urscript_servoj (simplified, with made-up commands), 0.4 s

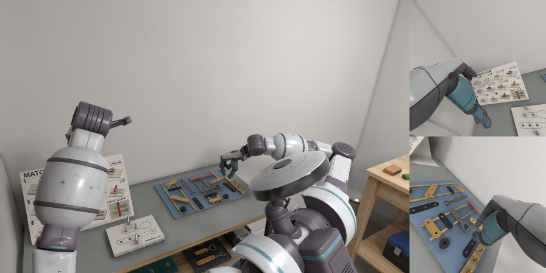R joints 149 79 -99 132 70 -68 51, 644 -307 112, 10 1 -99, 99 12 10, 5, tips 21 40 153, 24 76 155, 9 54 93. L joints 144 68 -53 106 82 -97 38, 659 397 450, 24 -8 -97, -97 -4 -24, 119, tips 22 14 152, 30 -130 154, 6 -130 154. Torso joints 270. Base. Camera -163 690 884, 64 -65 -40, -70 -71 3
right: servoj([2.6073, 1.3769, -1.7318, 2.3011, 1.2168, -1.1816, 0.8891])
right: rq_move(245)
right: set_thumb([0.021, 0.040, 0.153])
right: set_index([0.024, 0.076, 0.155])
right: set_middle([0.009, 0.054, 0.093])
left: servoj([2.5158, 1.1818, -0.9331, 1.8447, 1.4264, -1.6853, 0.6648])
left: rq_move(0)
left: set_thumb([0.022, 0.014, 0.152])
left: set_index([0.030, -0.130, 0.154])
left: set_middle([0.006, -0.130, 0.154])
set_torso([0.270])
set_base([0.000, 0.000, 0.0000])

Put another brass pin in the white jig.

right: servoj([2.5432, 1.5152, -1.7248, 2.2617, 1.2524, -1.0871, 0.6747])
right: rq_move(246)
right: set_index([0.023, 0.076, 0.155])
left: servoj([2.5155, 1.1818, -0.9338, 1.8438, 1.4255, -1.6855, 0.6636])
